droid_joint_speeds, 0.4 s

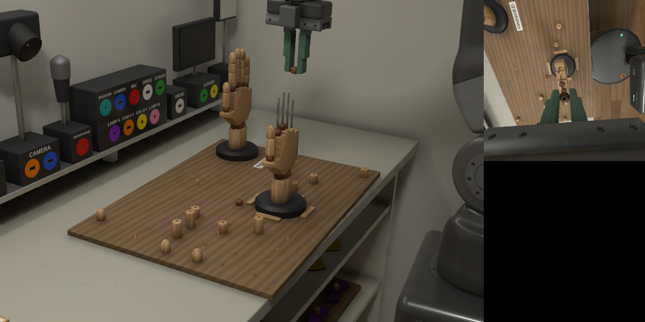R joints 16 18 86 0 75 -98, 451 -177 302, 0 0 -100, -99 14 0, 15. Torso joints 480. Base. Camera 55 940 585, 38 -85 -38, -91 -42 3

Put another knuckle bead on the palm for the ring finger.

[-0.01, 0.08, -0.01, 0.00, -0.06, -0.16, 1.00, 0.000, 0.000, 0.000, 0.000]
